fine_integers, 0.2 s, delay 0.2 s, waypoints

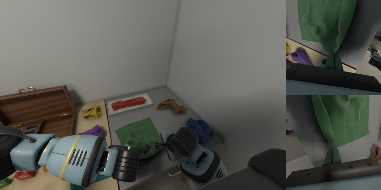R 385 -204 871, 41 3 -91, 91 5 41, 2. L 377 -10 870, 42 3 -91, -90 -4 -42, 2. Base. Head -17 37. Camera 159 -26 1397, 76 -24 -60, -30 -96 0
38534,-20409,87075,19407,20460,4524,199,37691,-1000,87038,-20166,19225,-4129,199,0,0,0,-3003,6496

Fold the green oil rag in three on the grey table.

36584,-20524,85309,19685,20794,4014,318,35710,-1106,85236,-20467,19518,-3630,199,0,-3,2,-3011,6494
